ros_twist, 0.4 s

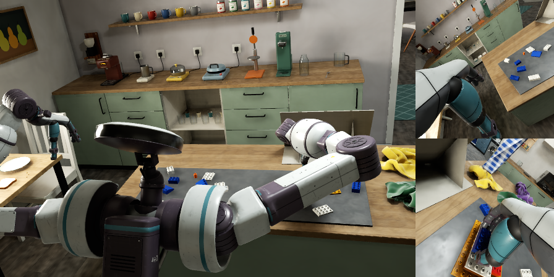R 775 -456 68, -1 -2 -100, 24 -97 2, 59, tips 22 18 153, 34 97 155, 9 98 154. L 361 459 395, 0 0 -100, -100 1 0, 119, tips 21 14 152, 30 -130 154, 6 -130 154. Base. Camera -707 -503 962, 85 31 -42, 28 -95 -13

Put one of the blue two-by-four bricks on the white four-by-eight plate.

right_twist: {linear: {x: 0.000, y: 0.000, z: 0.000}, angular: {x: 0.00, y: 0.00, z: 0.00}}
right_gripper: {position: 0.063}
right_thumb: {thumb_x: 0.000, thumb_y: -0.018, thumb_z: 0.002}
right_index: {index_x: 0.000, index_y: 0.013, index_z: 0.000}
right_middle: {middle_x: 0.000, middle_y: 0.013, middle_z: 0.001}
left_twist: {linear: {x: 0.000, y: 0.000, z: 0.000}, angular: {x: 0.00, y: 0.00, z: 0.00}}
left_gripper: {position: 0.119}
left_thumb: {thumb_x: 0.000, thumb_y: 0.000, thumb_z: 0.000}
left_index: {index_x: 0.000, index_y: 0.000, index_z: 0.000}
left_middle: {middle_x: 0.000, middle_y: 0.000, middle_z: 0.000}
cmd_vel: {linear: {x: 0.000, y: 0.000}, angular: {z: 0.000}}
